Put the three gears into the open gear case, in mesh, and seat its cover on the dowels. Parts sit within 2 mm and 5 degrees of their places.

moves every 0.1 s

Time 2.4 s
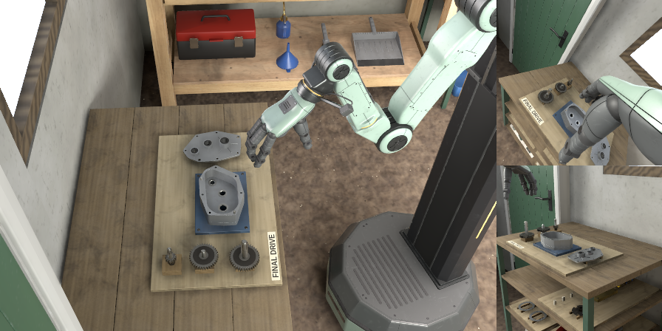C550 R521775487500600500407500462115t519487648i527625649m505626650r484626645e594788518

hold
R500503500
R500509500e500509500
R500517500e500518500
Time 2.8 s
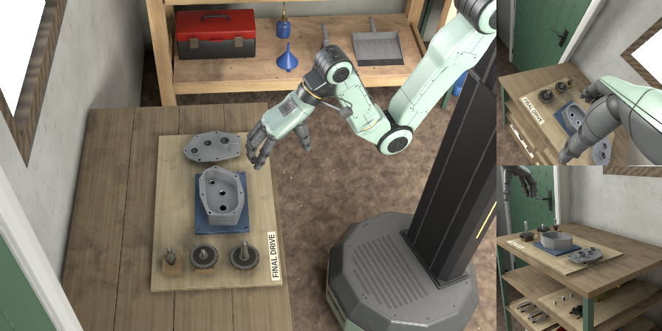C550 R521778487500600500407500462115t519487648i527625649m505626650r484626645e594790518

R500523500e502522501
R500524500e503521501
R500521500e501520500
R500517500e498519499
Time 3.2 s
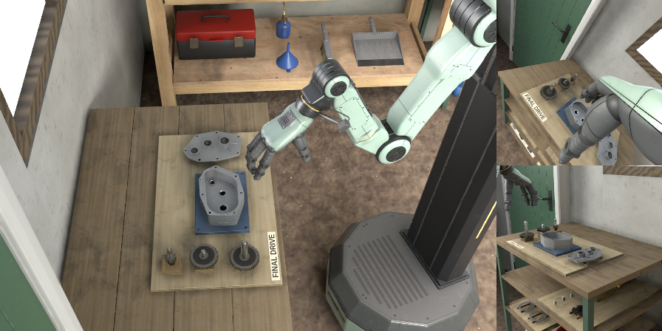C550 R521789487500600500407500462115t519487648i527625649m505626650r484626645e595800519

R500511500e494515498
hold
hold
hold
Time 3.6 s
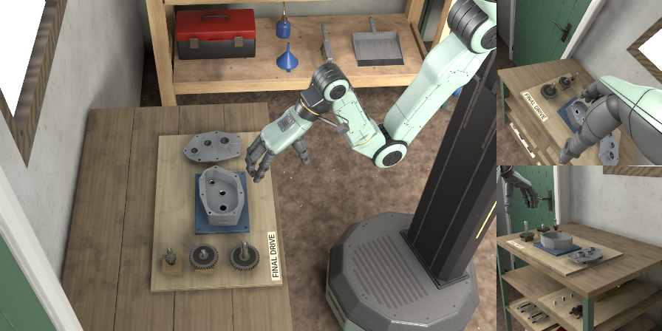C550 R521790487500600500407500462115t519487648i527625649m505626650r484626645e593803518

hold
hold
R497502496500502501500t500503501i500497501m500497500r500497500
R495504491499504501500t500506501i500494501m500493500r500493500
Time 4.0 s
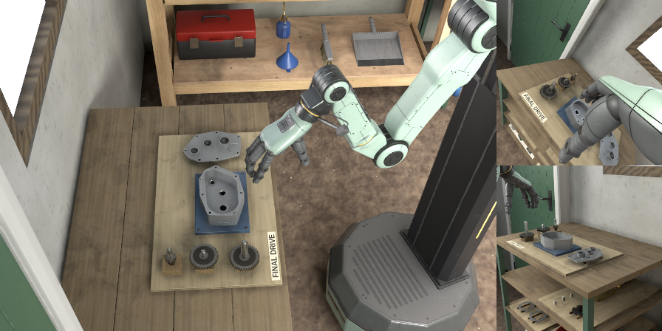C550 R520791486499600500407499464115t519489648i527623650m505624650r484624645e594804518

R493506486500505500500t500509501i500491501m500491500r500491500
R490507483501507499500t500510500i500490500m500490500r500490500
R488509479500508499500t500510500i500490500m500490500r500490500
R487510477500509500500t500510500i500490500m500489500r500490500
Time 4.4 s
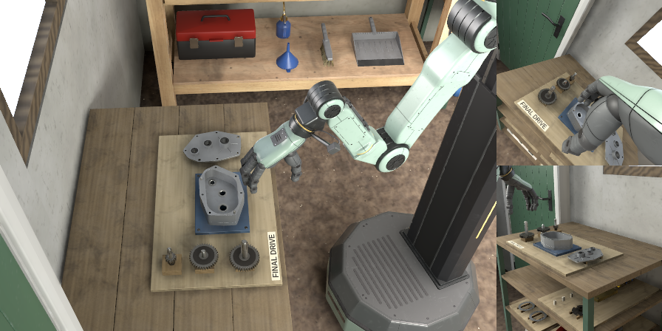C550 R516795478501600500403501475089t520502649i527609650m505611650r484611645e594803514

R486510477500510501500t500511500i500490500m500489500r500490500
R486510476500510501500t500511500i500490500m500489500r500489500
R487510476500510501500t500511500i500490500m500489500r500489500
R487510476500510501500t500510500i500490500m500489500r500489500
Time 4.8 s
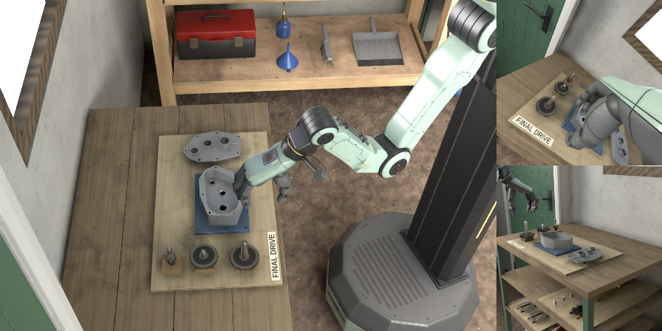C550 R509799467500600500400501491062t520516649i527596650m505596650r484597645e593801507

R486511476499509501500t500509500i500490500m500490500r500489500
R486512476499509500500t500508500i500495500m500495500r500495500
R487512477500510500500t500502500i500495500m500496500r500496500
R487512478500510501500t500503500
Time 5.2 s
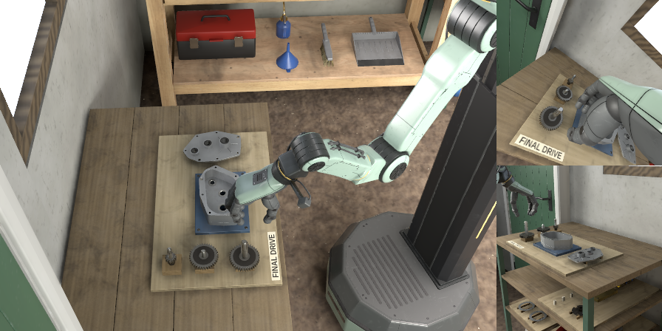C550 R503804457501600500400501506046t520523649i527588650m505588650r484589645e590798501

R489512480500507501500t500501500i500496500m500499500
R491511483500504501500t500507499i500495499m500498500
R493508487499502501500t500501500i500500499m500499500
R494506491i500502500
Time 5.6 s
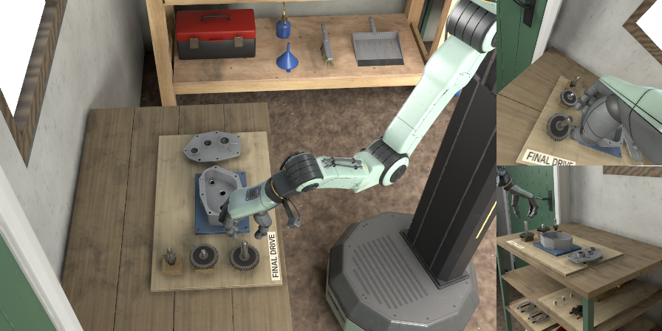C550 R499809450500600500401500512040t520527649i527585650m505586650r484588645e588795496

R497504496500500500500t500498500
hold
R500499500
hold
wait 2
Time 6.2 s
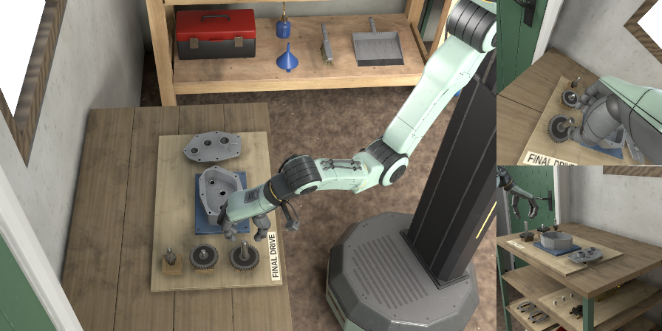C550 R498809449500600500401500512042t519525648i527587650m505586650r484588645e588795496

R500507500t500503500i500496500m500497500r500496500
R501515501t500505500i500494500m500495500r500495500
R501521501i500494500m500495500r500495500
R500523501t500504500i500494500m500495500r500495500
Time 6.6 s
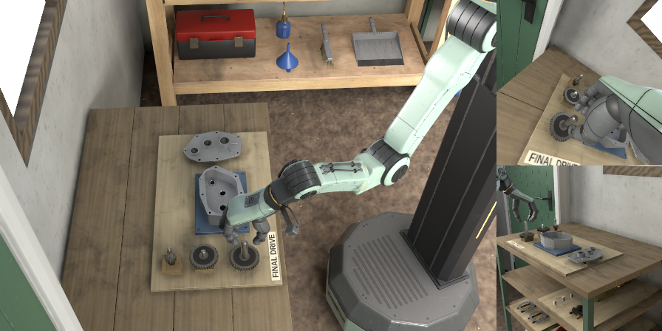C550 R499815449500600500401500512033t520530648i527581650m505582650r484583645e590796497

R500519500t500503500i500494500m500495500r500495500
R501514500t500503500i500494500m500495500r500495500
R501507500t500504500i500494500m500495500r500495500
Rt500504500i500494500m500495500r500495500
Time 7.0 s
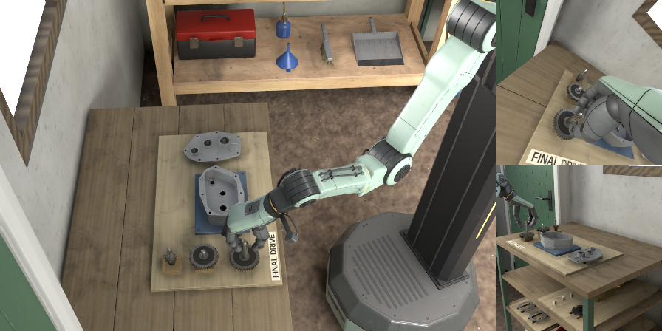C550 R499822449500600500401500512023t520533649i527574651m505576650r484577646e592798499

Rt500504500i500499499m500495500r500495500
Rt500504500i500500499m500495500r500495500
Rt500504500m500495500r500495500
Rt499504500m500495500r500495500
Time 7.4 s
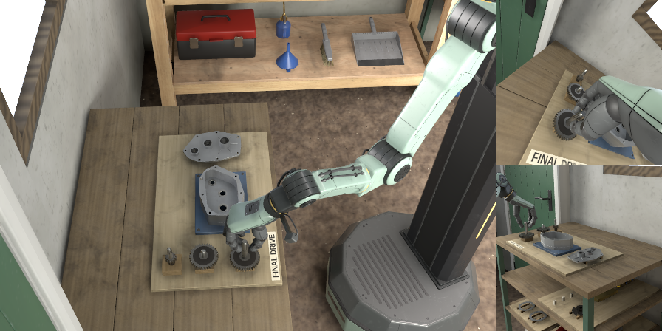C550 R499822449500600500401500512014t520538649i527574650m505569650r484570646e592798499

Rt499504500m500498500r500495500
Rt500504500m500500499r500495500
Rt500505500r500495500
Rt500503499i500498499m500497499r500499500
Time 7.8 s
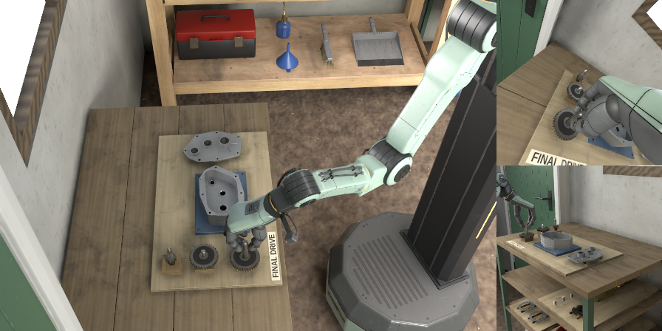C550 R499821449500600500401500512010t519542649i527574650m505569650r484564646e592798499

Rt501508497i500494498m500495499r500501500
Rt502514495i500491497m500493498
Rt502515495i500491498
Rt501515495i499491497
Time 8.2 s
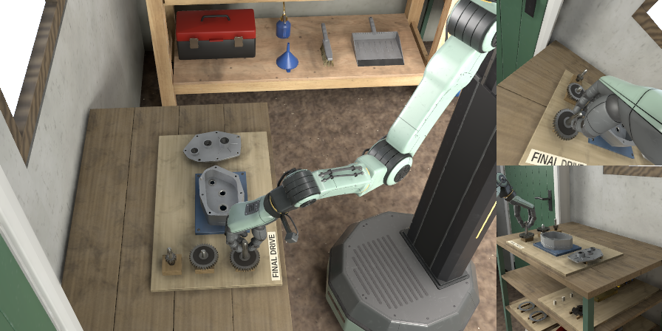C550 R499822449500600500401500512006t520544648i528572649m505565649r484565646e592798499

hold
Ri499491497
R499498500
R499492500
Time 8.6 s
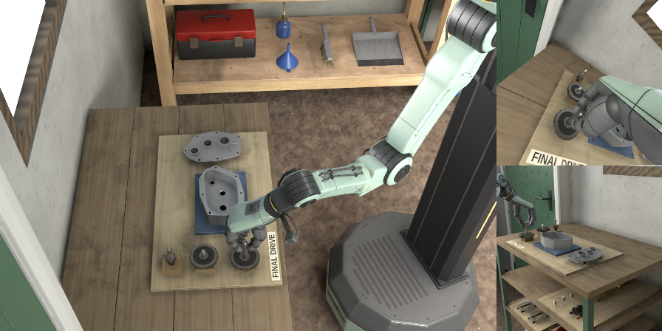C550 R499821449500600500401500512006t519544648i527572650m505565649r484565646e592798498

R500483501
R499470503t502516494i500489496
R498460507t502518494i500488496m501495498
R494461518500500501500t502520493i499487496
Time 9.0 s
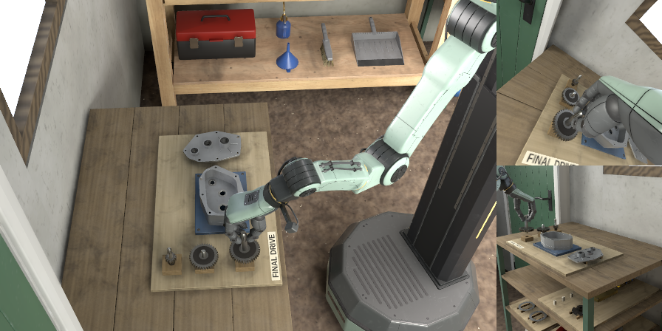C550 R498810451500600500401500512005t520545648i528573650m505565650r484565646e589795497

R489469530
R486482538500500501500i499485495m500493497r500499500
R484492542
R484498544500500501500
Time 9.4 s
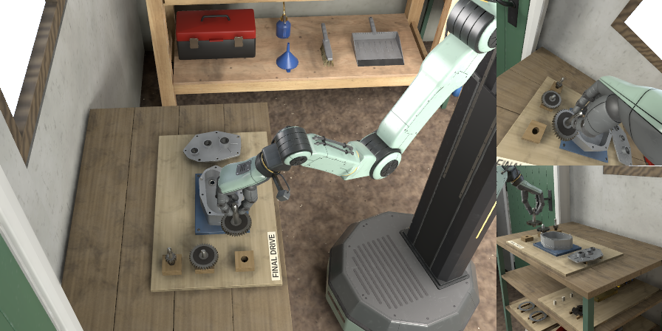C550 R492802467498600500401499512004t520545648i528573650m505564650r484564646e584795503

R484498544501500502500
R485499543
R486501539t502520492i498484494m501496498r500499500
R490506527500500501500
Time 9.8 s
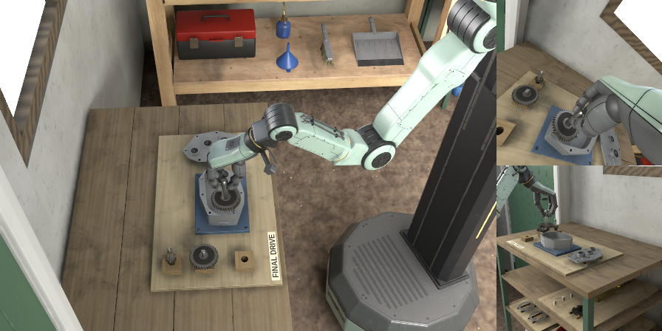C550 R485803486497600500401497512003t520546648i528573650m505563649r484564646e583797511

R495511515
R499507506
R500500501
hold
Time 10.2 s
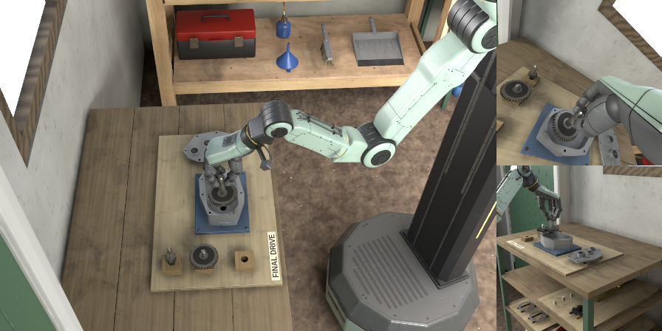C550 R484806490496600500401496511003t520546648i528573650m505563649r484563646e584798514

hold
hold
hold
hold
hold
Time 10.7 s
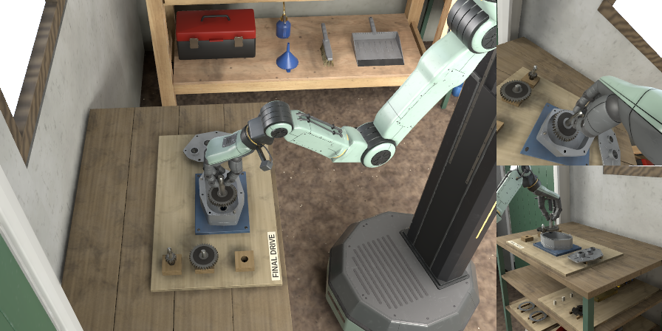C550 R484806490496600500401496512003t520546648i528573650m505563649r484563646e584798514

hold
R501501501499500501500
R502506501499500502500
R502511500t501520493i499482494m501497499
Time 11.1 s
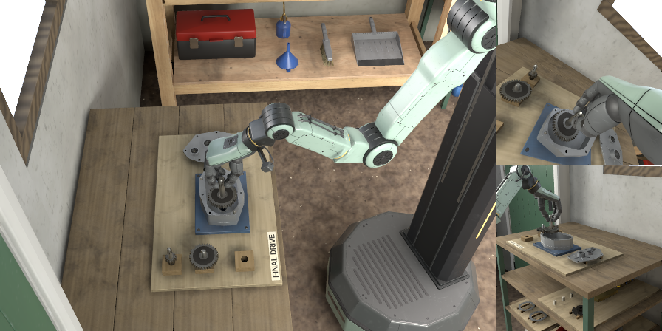C550 R484809490495600500401495512003t520546648i528573650m505563649r484563646e586799514

R501515500
R501514500
R501512500
R501510500
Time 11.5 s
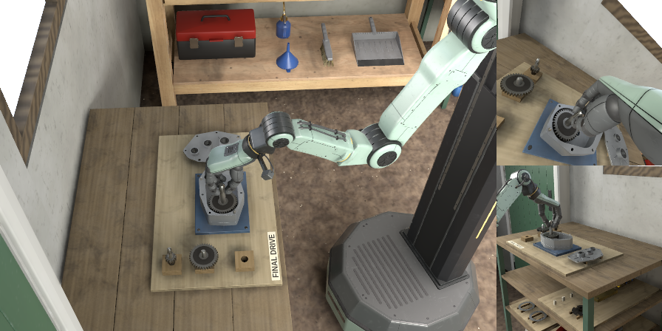C550 R484816490495600500401495512004t520546648i528573651m505563650r484563646e589801515

R500507501
R500505501
R501505500
R501505500
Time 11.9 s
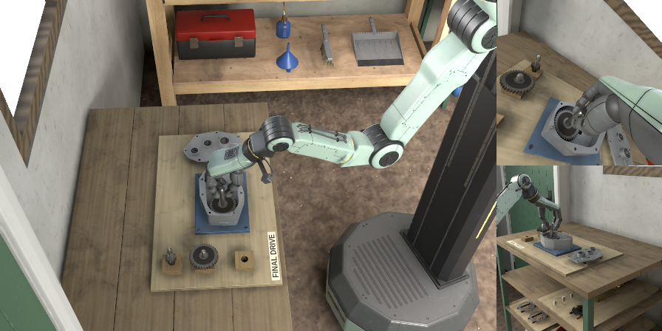C550 R484819490495600500401495512004t520546648i528573651m505563650r484563646e590802516

R501503500
R501501500
hold
hold
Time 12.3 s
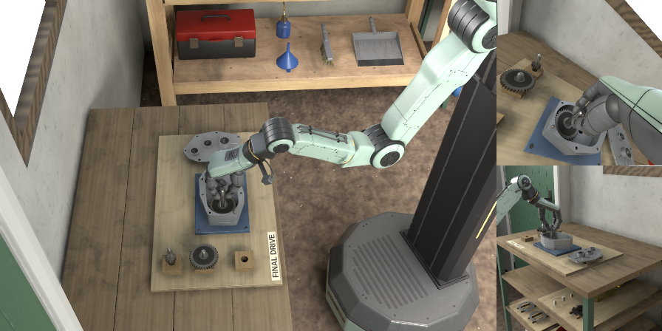C550 R484820490494600500401495512004t520546648i528573650m505563650r484563646e591802516

hold
R500501500t501510497i499491497m500498499
Rt500501500i500499500m500500501
Rt500499500i500501500m500501500r500501500
hold
Rt500500499i500501500m500502500r500502500
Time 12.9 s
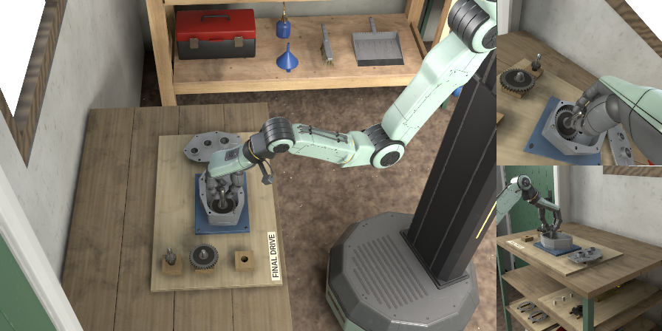C550 R484820490494600500401495512007t520544649i528575651m505564649r484563646e591802516

Rt500499499m500503500r500502500
Rt500496499i500504499m500507500r500505500
Rt500491500i499508499m501510500r500512500
Rt500490501m501513500r500510499
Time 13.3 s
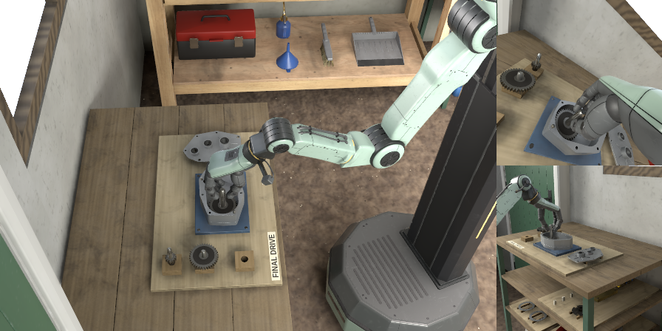C550 R484820490495600500401495512017t520539648i528579650m505571649r484570646e591802516

Ri499503500m500512500r500510500
Ri500499500m499506500r500506500
Rt500499500i500497500m499501500
R500497500i500497500
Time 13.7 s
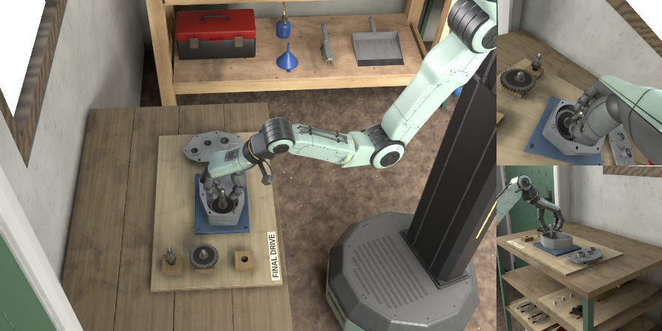C550 R484820490495600500401495512030t520533649i527581650m505581649r484580645e591802516

R500492500
R500486500
R500480500
R500478500
